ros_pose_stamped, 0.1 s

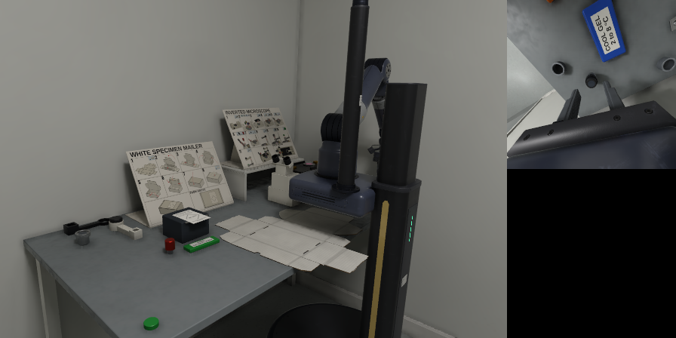R 72 -495 855, 0 0 -100, 96 -27 0, 45. Base. Camera -572 1160 1265, 65 -72 -22, -74 -67 2
pose: {position: {x: 0.0715, y: -0.4947, z: 0.8551}, orientation: {x: -0.797, y: -0.604, z: 0.000, w: 0.002}}
gripper: {position: 0.0449}
base: {forward: 0.0000, left: 0.0000, turn_left: 0.000}

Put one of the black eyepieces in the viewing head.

pose: {position: {x: 0.0713, y: -0.4962, z: 0.8446}, orientation: {x: -0.797, y: -0.604, z: 0.000, w: 0.002}}
base: {forward: -0.0002, left: 0.0000, turn_left: 0.000}
